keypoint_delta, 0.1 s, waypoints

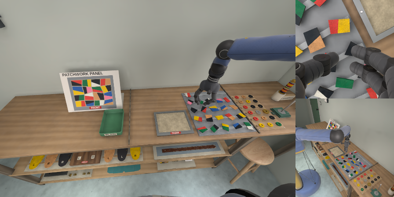R 373 593 557, -3 100 -4, -88 0 48, 19, tips 0 -21 177, 15 20 178, -15 20 178. Base. Head -5 45. Camera 724, 0 71 71, 100 0 0

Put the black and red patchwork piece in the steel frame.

R563542525509500507503500515t500500500i500500500m500500500 B500500500 E503498
